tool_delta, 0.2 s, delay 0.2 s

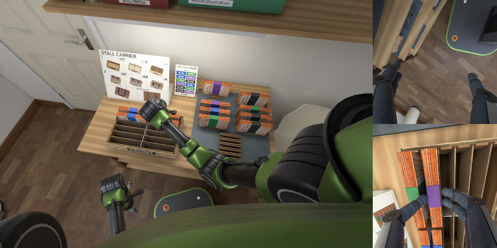R -127 776 434, 1 100 4, -16 4 -99, 28, tips 0 -23 145, 12 22 146, -12 22 147. L -277 918 60, -6 98 16, 35 17 -92, 126, tips 0 75 145, 12 -74 147, -12 -74 147. Base. Head -15 62. Camera 904, 0 88 47, 100 0 0

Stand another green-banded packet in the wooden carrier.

R552485467500500500502t500500500i500501500m500502500 L500500500 B500500500
